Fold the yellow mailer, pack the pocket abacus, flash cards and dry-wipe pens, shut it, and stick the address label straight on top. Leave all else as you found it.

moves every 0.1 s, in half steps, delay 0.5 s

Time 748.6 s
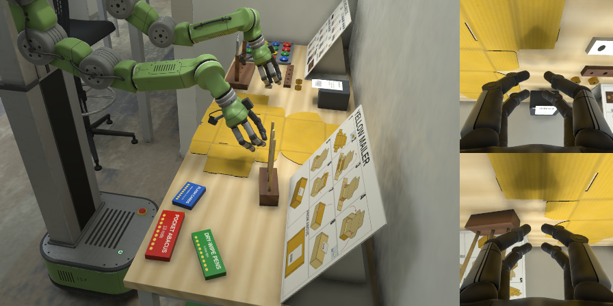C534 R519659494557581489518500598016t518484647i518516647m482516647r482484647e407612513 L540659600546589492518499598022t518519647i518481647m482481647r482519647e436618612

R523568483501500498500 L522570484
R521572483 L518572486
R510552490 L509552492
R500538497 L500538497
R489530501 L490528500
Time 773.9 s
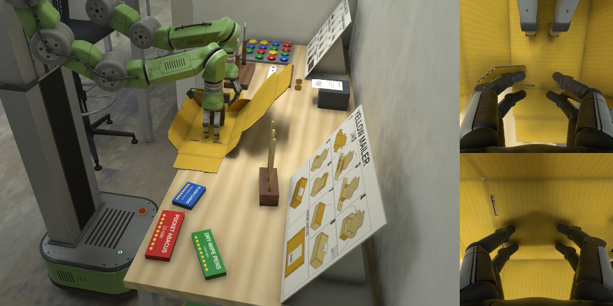C534 R486677541501600500515499599067t519459647i518541646m482541647r482459647e410621528 L493670576497598479401500517034t518529645i518478644m482478644r482522644e421618608

Li500497500
R492512497 L500500513t500507500i500493499m500493500r500508499
R491470496 L495496546t500512500i500487498m500488500r500515499
R489428491499502502500 L493494575500498500500t500516500i500481498m500484500r500515500
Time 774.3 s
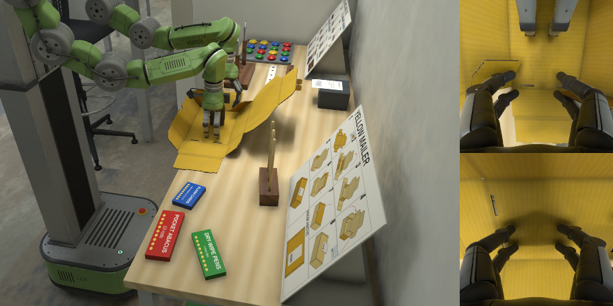C534 R486677541501600500515499599066t519459647i518541646m482541647r482459647e410621528 L493670576497598479401500517070t518540647i518454647m482460647r482542647e421618608

R487400485501508498500i500499500r500501500 L493494588t500517500i500478497m500483500r500514500
R476414472502520501500i500497499r500504499 L493478568503506500500t500517499i500486499m500482499r500513500
R468442456503540502500i500496498 L489444524506522495500t500511500i500496501m500487499r500510500
R465468443506556505500 L488422483509536492500t500508499i500503502
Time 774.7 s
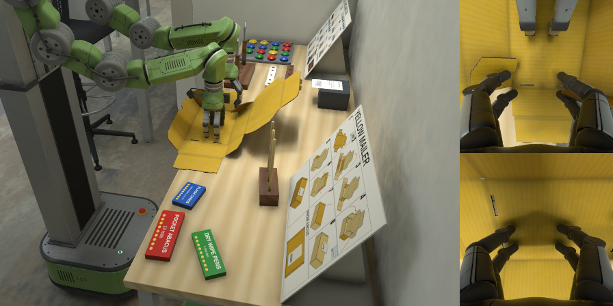C534 R485675540500600500515500599069t519459647i518544648m482541647r482456648e409621528 L493670580497598479401500517085t518547647i518445646m482453647r482551646e420618609

R461484432509562504500 L486424459510544493500i500504502
R461490430509562504500 L485442453510548493500t500501500m500499500
R458492430506560505500 L487466457508552493500
R457492432506560505500 L491488463505552496500
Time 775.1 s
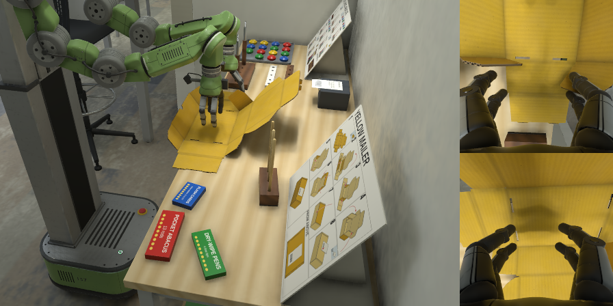C534 R483659536500600501524499597068t519459647i518543648m482541647r482457647e407615525 L492667593497598480402501519125t518566647i518425644m482434647r482567647e418617613

R457492434506560505500 L492498464504552498500
R459498438506560505500e466502482 L492504461504552495500e509498489
R460508444505560504500 L490508457504552495500e503498480
R458524453502558504500 L491508456504552495500
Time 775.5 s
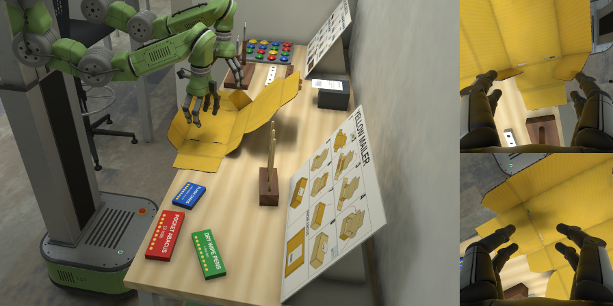C534 R474656521500600508568494573066t519459647i518541646m482541647r482459647e399613519 L489652585498599488416505554126t518571647i518429646m482429646r482571647e418612609

R456544462494558505500 L491508456504552495500
R456562472490558507500 L491510456504552495500
R457574477487558507500 L491508456504552495500
R465564486489548504500 L490510460504552495500
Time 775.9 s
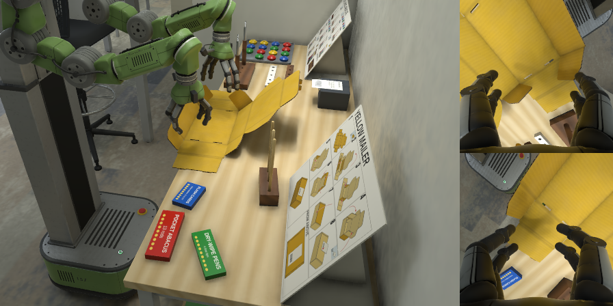C534 R466655509501599512590494542066t519459647i518541646m482541647r482459647e391614515 L488653578497600491439505579126t518571647i518429647m482429646r482571647e420611605

R481534495493524502500 L492514464504552495500
L493524467504546495500
L492540468502536497500
R500500500500500500500 L494558475502524497500
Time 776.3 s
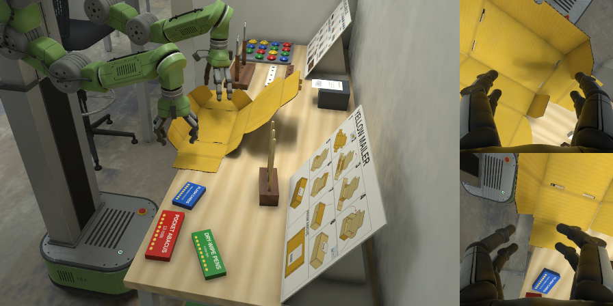C534 R458665501502600508600498500066t519459647i518541646m482541647r482459647e382618516 L487655568497600496473503596126t518571647i518429647m482429646r482571647e421613600

L497578488
L497580498
L498564503
R498498503 L498546503
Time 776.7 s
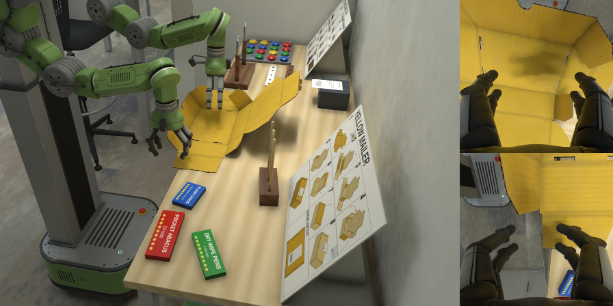C534 R454672500501600503599500484066t519459647i518541646m482541647r482459647e379620517 L485659560499600499509501600126t518571647i518429647m482429646r482571647e420616597

L499538502498500499500
L498534503
hold
L496534505t499498501
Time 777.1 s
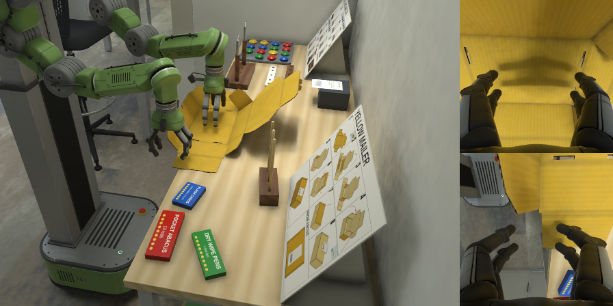C534 R454672500501600504599500484066t519459647i518541646m482541647r482459647e380620517 L485674558500600501516499599125t518571647i518429647m482429646r482571647e419622596

R506502499
Lt499497501i500501501r500498501
Lm500500501
hold
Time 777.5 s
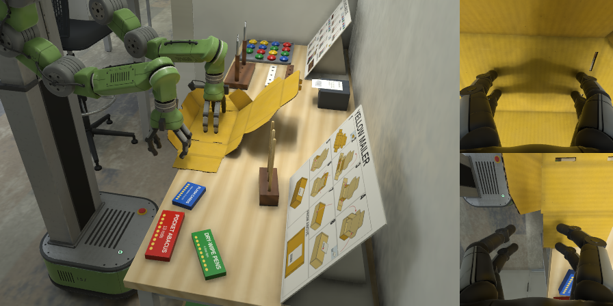C534 R453672500501600503599499484066t519459647i518541646m482541647r482459647e380620517 L485678557501600500516500599126t519572646i518429646m482429646r482572646e420622596

R507502500 Lt499497501
Lt499496501r500498501
R507502500 Lr500497501
hold
Lt498496502i500502501
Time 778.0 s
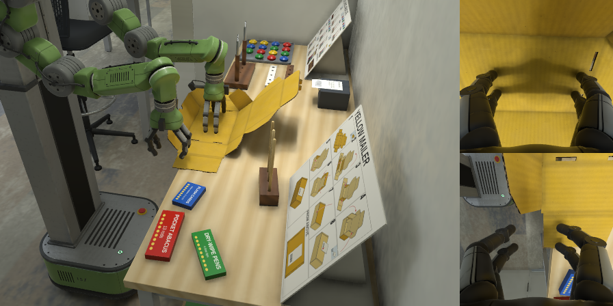C534 R453672500501600503599500484066t519459647i518541646m482541647r482459647e380620517 L485678557501600500516500599126t519572646i518429646m482429647r482572646e420622596

R506502502 Lm500501500
R511502519508500499500 Lt498495502
R515504539520500497500 Lr500497501
R518506549522502497500
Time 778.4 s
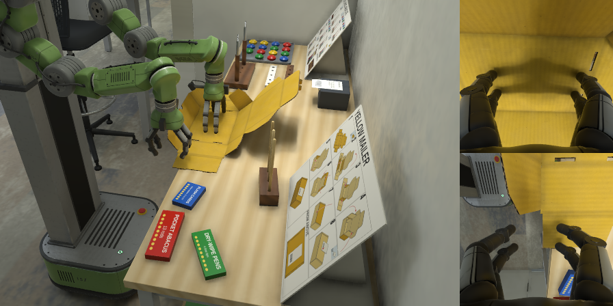C534 R454672500501600503599500484066t519459647i518541646m482541647r482459647e380620517 L485677557501600500516500599126t519572646i518428646m482429647r482571646e419622596

R522506550522502497500 Li500503501
R540502530516500499500
R561498506 Lt498494502
R570492501 Lr500496501
R567488511 Li500503502
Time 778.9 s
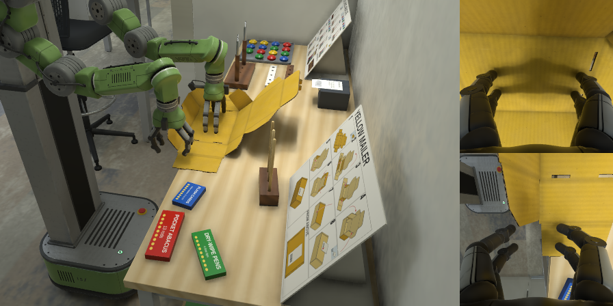C534 R456672507503599514599499483066t519459647i518541646m482541647r482459647e381619517 L485677557501600500516500599126t519572646i518428646m482429646r482571646e420622596

R560488531
R550490546e536498510 Li500504502r500496502e492508504
R533496558t500502500 Lt498493503m500502501
R516500558
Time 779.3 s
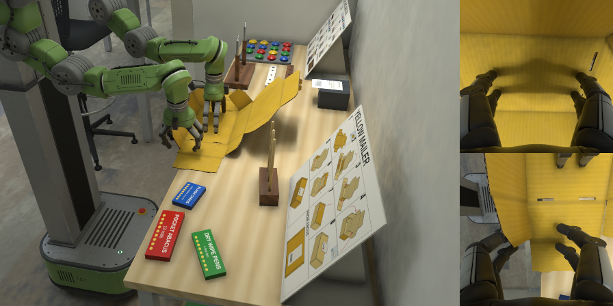C534 R468671512503598521599501484067t519458647i518541646m482541647r482459647e390617515 L485678557501600500516500599126t519572646i518428646m482429646r482571646e420622596

R504502508
R496502446498500499500
R492502411496500499500 Li500505502
R496504406492500501500t500499500 Lt498493502
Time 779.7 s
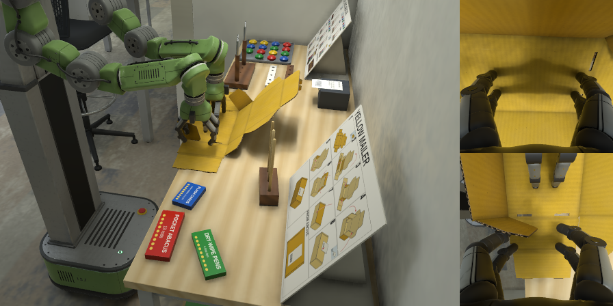C534 R475670520503598520599501484067t518458647i518541646m482541647r482459647e398616516 L485677557501600500516500599126t519572646i518429647m482429646r482571646e420622596

R520504415482502504500 Lm500503500
R550502425476502505500 Lr500496501
R575504444479500504500 Lt498492502
R589508460486500502500 Lm500502501
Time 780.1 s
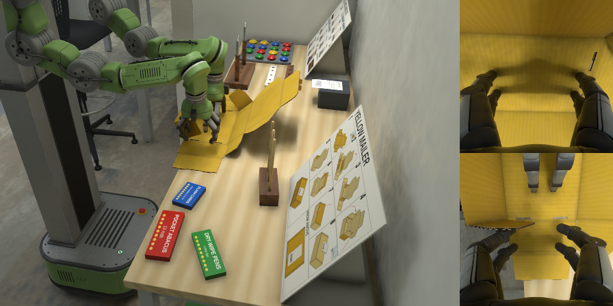C534 R475669513504598519599499484065t518460647i518541646m482541647r482459647e398616515 L485677558501600500516500599126t519571647i518428646m482429647r482571647e420622596

R596510473 Li500506502
R595512485498500499500
R565510514508500496500
R529508545519500495500
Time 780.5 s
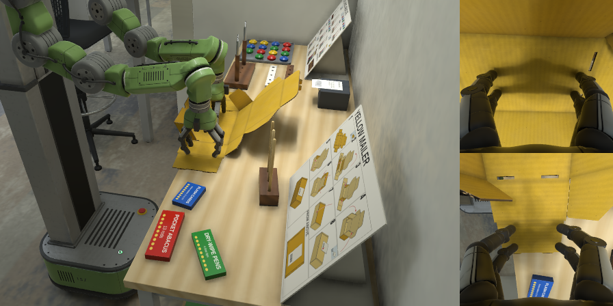C534 R485670496501600506599500483066t518459647i518541646m482541647r482459647e408613510 L485677558500600500516500599126t519571647i518428646m482430646r482571647e420622596

R496506558522500494500 Li500507502
R480504553521500496500 Lt497491502
R460504540
R447498527506500499500e439534514
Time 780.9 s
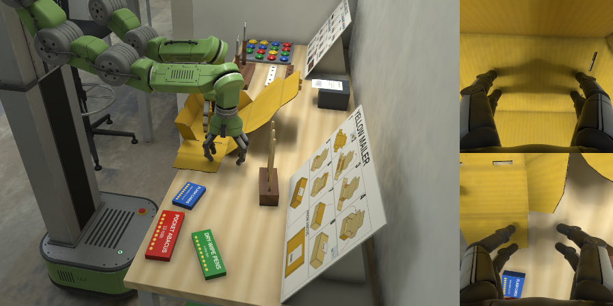C534 R499672494501600507599501483066t518459647i518541646m482541647r482459647e424605507 L485677558501600500516500599126t519571647i518428646m482430646r482571647e420622596

R442494526e438534515
R447492533 Lm500501501e495516504
R460492545 Li500508503
R475494556i500497500 Lt498491503
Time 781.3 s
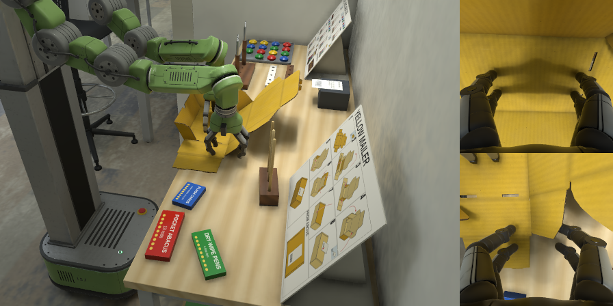C534 R495672505504598519599500483066t518459647i518541646m482541647r482459647e418609509 L485677558501600500516500599126t518571646i518428646m482430646r482571646e420622596

R496498565
R511502564i500497501 Lt498490503
R514504544 Lt499490503i500509503
hold
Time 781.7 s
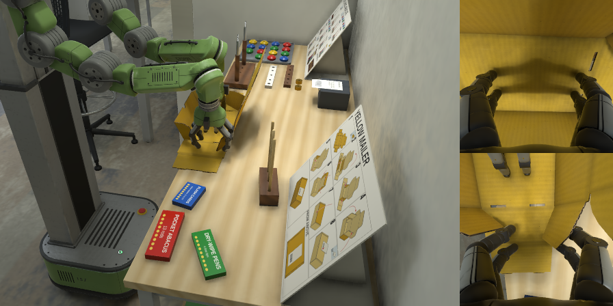C534 R484670512505598520598499483068t518459647i518543646m482541647r482459647e406615513 L485677558501600500516500599126t518571646i518428646m482430646r482571646e420623596

hold
hold
hold
Ri500501500 Li500510503
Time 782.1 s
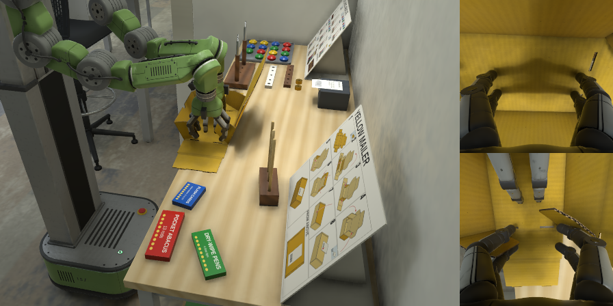C534 R483669524504598520599499483065t518459647i518540647m482541647r482459647e405614517 L485677558501600500516500599126t518571646i518428646m482430647r482571647e420623596

R504506498i500501499 Lt499490503m500501501
Ri500502499
hold
hold
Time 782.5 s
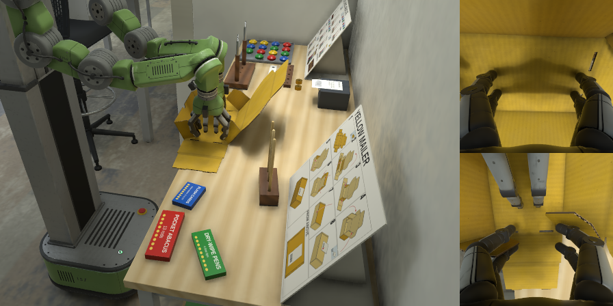C534 R483669524504598520599500483064t518459647i518539647m482541647r482459647e405614517 L485677558501600500516500599126t518571646i518428646m482430647r482571647e420623596

Ri500502500 Li500510503
Lt499489503i500511503
R493502480498494499500 Lm500500501
R475498443496484499500i500502501
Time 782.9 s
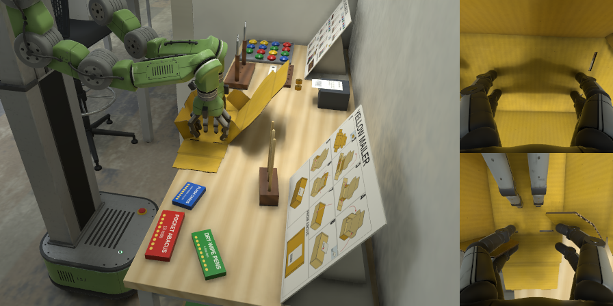C534 R483670524504598520599500483065t518459647i518540646m482541647r482459647e405614517 L485677558501600500516500599126t518571646i518428646m482429647r482571647e420623596

R462492421491470498500
R460488417488458496500
R461490420487450497500i500499500 Lm500501500
R463496426487446497500
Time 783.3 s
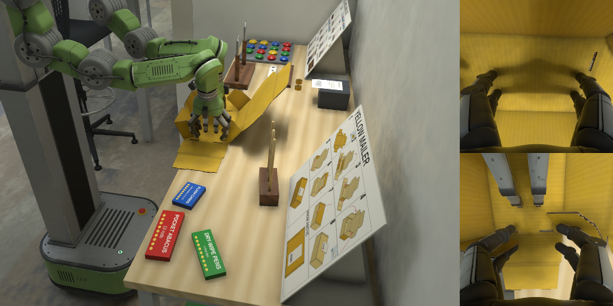C534 R483670522504598520599499485066t518459647i518541646m482541647r482459647e404615517 L486677558501600500516500599126t518571646i518429646m482429647r482571647e420623596

R466502436490446497500
R469504446491446498500 Li500511503m500501500
R469508451493446500500 Lt500489503
R471510453494446501500
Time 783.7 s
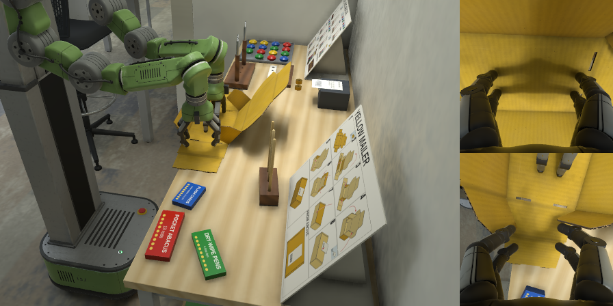C534 R474667506503599514599496512067t518459647i518542647m482541647r482459647e399616513 L486677558501600500516500599126t518571646i518429646m482429647r482570647e420623596

R470510454496446499500
R470510454496444499500
R470510454494444498500
R470510454493446500500
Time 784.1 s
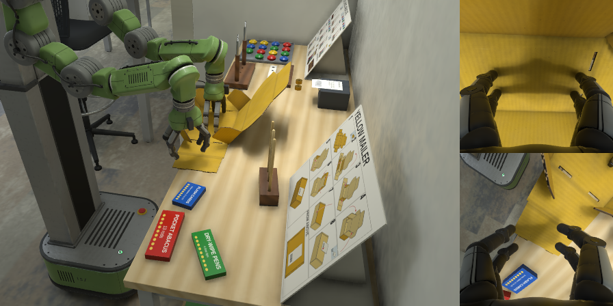C534 R466667493501600508586495550067t518459647i518542647m482541647r482459647e394619511 L486677558501600500516500599126t518571646i518429646m482429647r482571647e420623596

R470512454493446500500
R472514458496446499500 Li500511504
R475528463496452499500
R479546469496462499500 Lt499488504
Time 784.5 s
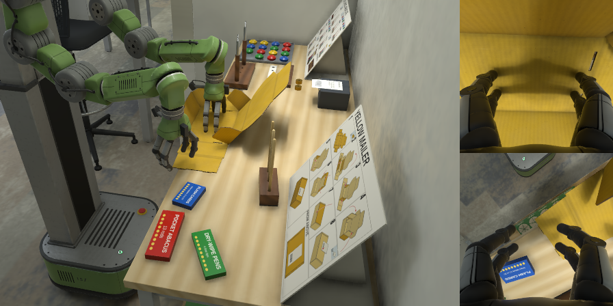C534 R459669484500600505560496580067t518459647i518542647m482541647r482459647e390622510 L486677558501600500516500599126t519571646i518429646m482429647r482571647e420623596

R487568477497476500500
R497588490 Lm500502500
R503598500
R506600502 Lt499488503
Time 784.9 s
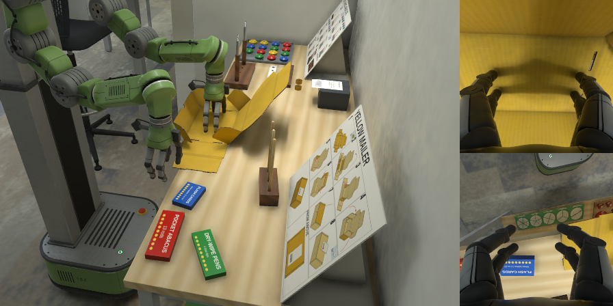C534 R452672475500600501526498597067t518459647i518542647m482541647r482459647e386626509 L486677558501600500516500599126t519571646i518429647m482429647r482571647e420623596

R507572520 Li500511503r500497501
R511528549
R512480557 Lm500501501
R509448544 Lm500500501
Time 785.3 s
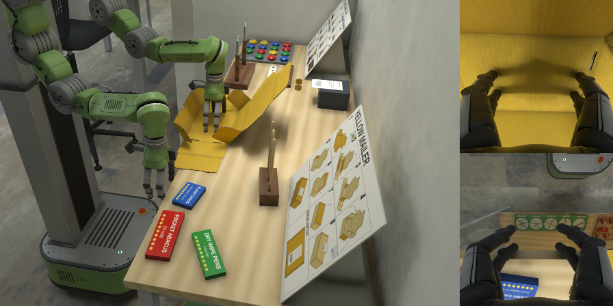C534 R450692472500600501515499599067t518459647i518542647m482541647r482459647e384632510 L486677557500600500516500599125t519571647i518429647m482430646r482570647e420622596

R510432533e497494508
R511428529
R517430528m500499500
R524432531 Lt499488502
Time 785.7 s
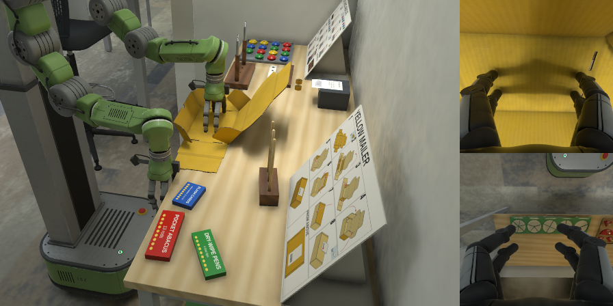C534 R451696479500600500515500599067t518459647i518542647m482541647r482459647e382633512 L486677557500600500516500599125t519571647i518429647m482430646r482571647e420622596

R538442532
R551452532
R562458535
R563462536 Lr500498501
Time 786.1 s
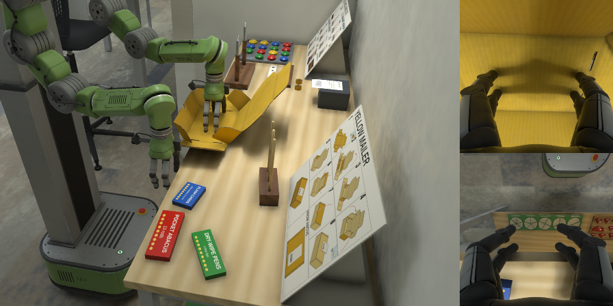C534 R453681485501600500515500599067t518459647i518542647m482541647r482459647e382631514 L486677557501600500516500599125t519571647i518429647m482430647r482570647e420623596

R562464540m500501500
R559466545500500500500
R553470553m500502500 Lt499488504m500500499
R542476560
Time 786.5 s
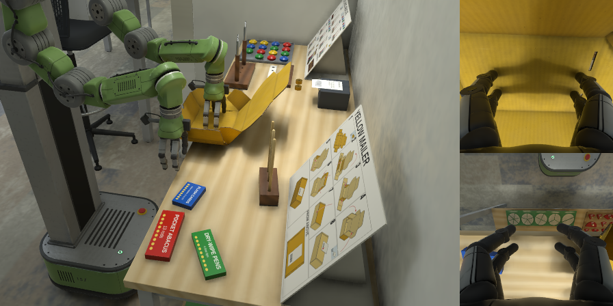C534 R463669493500600500515500599067t518459647i518542647m482540647r482459647e390626513 L486677558501600500516500599125t518571646i518429646m482430647r482570647e420623596

R531486569
R524498574 Li500511504
R512494540
R501480483 Lm500499501
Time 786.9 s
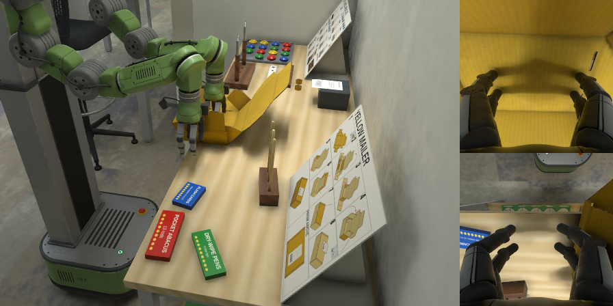C534 R473663502500600500515500599067t518459647i518542647m482540647r482459647e400620514 L486677557501600500516500599125t518571646i518429646m482430647r482570647e420623596

R495468441m500503500
R493468427m500503500 Lr500498501
R493466427e501474473 Lm500501500
R492462431e498462476 Le488506506
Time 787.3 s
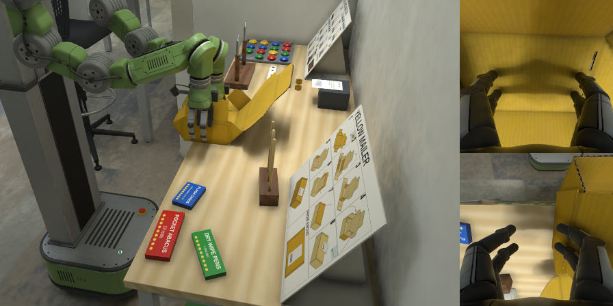C534 R477659514501600500515500599065t518459647i518540647m482540647r482459647e404617518 L486677557500600500516500599125t518570647i518429647m482429646r482570647e420623596

R496450449 Lt499489503
R499438474m500499500
R503446492
R503474500 Lt498489502
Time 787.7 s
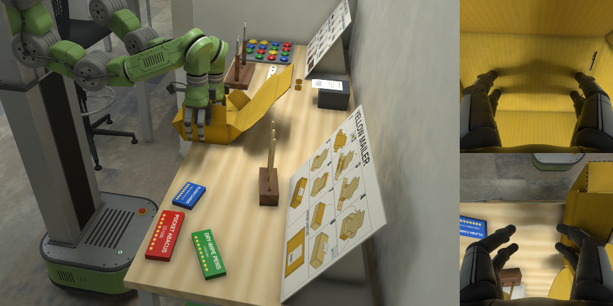C534 R475653501501600500515499599066t518459647i518541647m482542647r482459647e403613514 L486677557500600500516500599125t518570647i518429647m482429647r482570647e420622596

Li500512503
hold
hold
Rt500495500i500504500m500504500r500496500 Lr500498500
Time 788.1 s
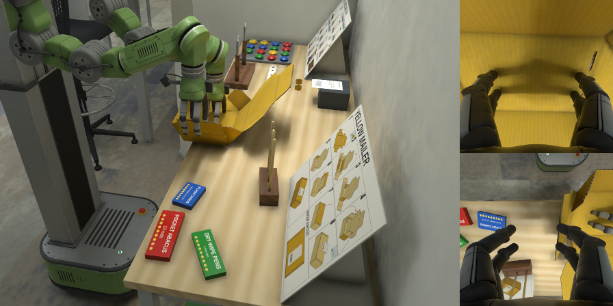C534 R474641494501600500515500599066t518459647i518541647m482542647r482459647e404604511 L486677557500600500516500599125t518570647i518429647m482429646r482570647e420622596

Rt500479500i500521500m500521500r500479500 Lt499489503
Rt500459493i500543493m500543493r500457493
Rt500451483i500552484m500551484r500449484 Lt500490503i500511503r500498501
Rt500464483i500540482m500539482r500460482
Rt500481488m500521487r500479487
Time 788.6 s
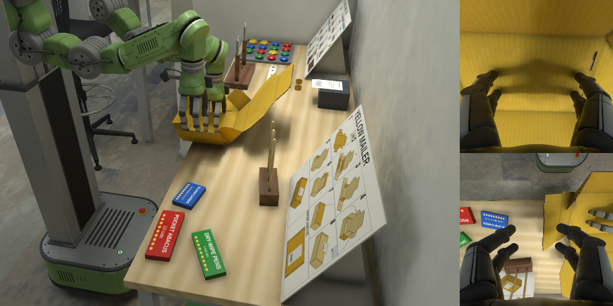C534 R474641494501600500515500599066t518459647i518541647m482541647r482459647e404603511 L486677557501600500516500599125t518570646i518429647m482429646r482571647e420622596

Rt500491493i500507494
hold
Rt500499498
R504502498502504501500t500500499 Li500511504
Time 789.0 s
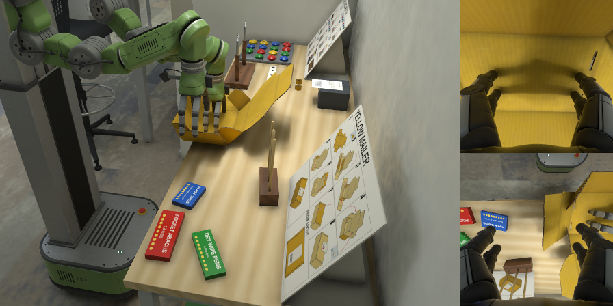C534 R474641494501600500515500599126t518411636i518590638m482589638r482411638e404603511 L486677557500600500517500599125t518570646i518429646m482429646r482571646e420622596

R506502495509520504500
R510502490517538508500
R510502487521546509500 Lt500490504
R510502487521548509500
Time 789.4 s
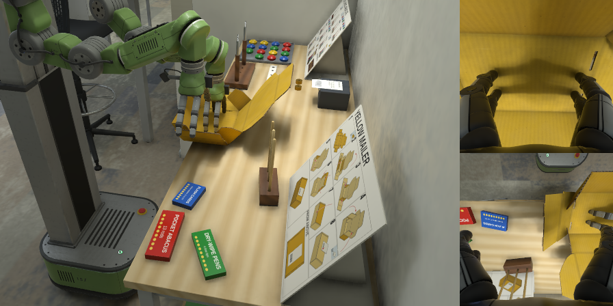C534 R474641494501600500515500599126t518399628i518602629m482602629r482398629e404603511 L486677557500600500517500599125t518570646i518430646m482429646r482571646e420622596

R510502487521548509500
R509502489521548509500 Lr500498501
R509504489521548509500 Lt499491503
R509504489521548509500 Lt499491502
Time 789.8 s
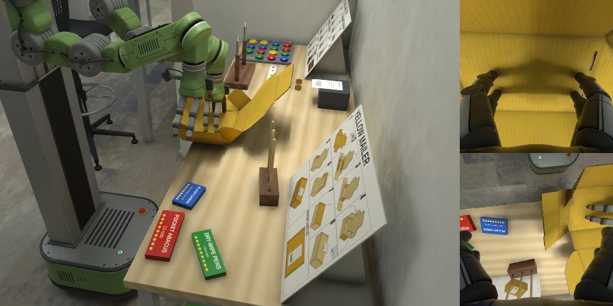C534 R475641493498600508533493594126t518399627i518602629m482602629r482398629e406598508 L486677557500600500517500599125t518570646i518429647m482429646r482571647e420622596

R507504490521548509500 Li500510503
R507506490521548509500 Lt499492502
R508506493521548509500
R508510493523548510500e492508481 Lm500500501
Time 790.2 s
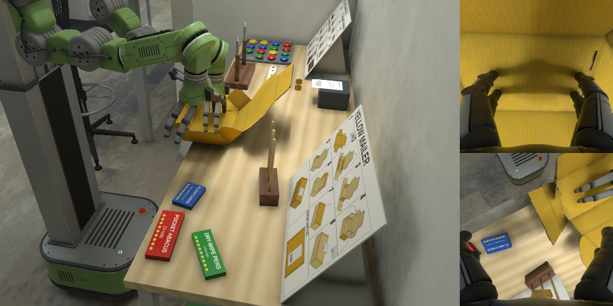C534 R476641491497597525564483574126t518399627i518602629m482602629r482398629e408593503 L486677557500600500517500599124t519570647i518430647m482430647r482571647e420622596

R510530497526544515500e501520478 Lr500498500
R513552500528540519500e514528475 Le489516504
R515566504529538522500e517534475 Lt500493502e489510504
R516570509530538523500e514536478 Lm500499500e491508506
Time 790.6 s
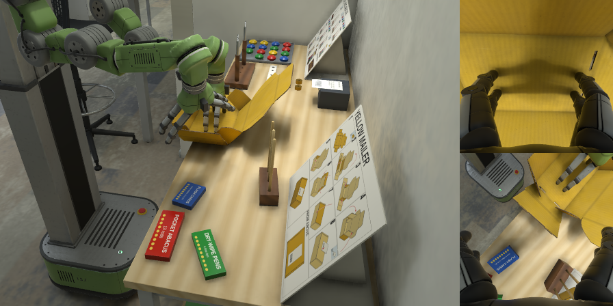C534 R477641489503592540587478544126t518399627i518602629m482602629r482398629e408591498 L486677557500600500517500599124t518570647i518430647m482430647r482571647e420622596

R512572517529536522500e511538483 L494536505i500509503e491508506
R513570525527532518500 Lt499493502m500499499
R518566546523520510500 Lr500499501
R520560563517508501500
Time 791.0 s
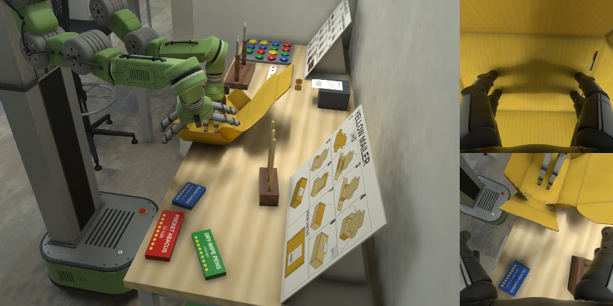C534 R479648489507583555598484511126t518399627i518602629m482602629r482398629e410596493 L486677557500600500517500599124t518570647i518430647m482429647r482570647e420623596

R522544567511500496500 Li500508502
R520528563507500498500 Lt499493502
R521514561506500499500
R521510561506500499500
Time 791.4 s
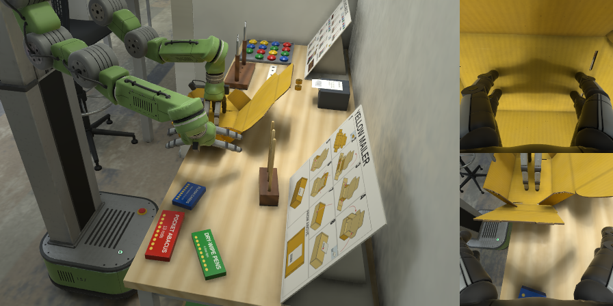C534 R481662493511571569599500485126t518399627i518602629m482602629r482398629e412603491 L486677557501600500517500599124t519571647i518430647m482430647r482570646e420622596

R522508560507500498500
R519512557 Lr500499500
R505522539504500498500 Li500507503
R493534520t501500500 Lt499493502
